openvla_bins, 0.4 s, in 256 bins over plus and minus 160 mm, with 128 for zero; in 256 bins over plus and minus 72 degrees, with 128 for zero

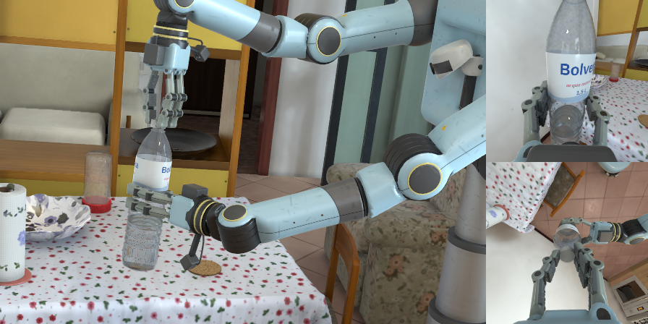R -155 -75 1487, -15 97 16, 80 22 -56, 26. L -185 61 1515, -78 -23 59, 61 -3 79, 58. Camera 838, 10 -95 -29

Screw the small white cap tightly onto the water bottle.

128 128 128 116 206 141 0 128 128 128 128 128 128 127
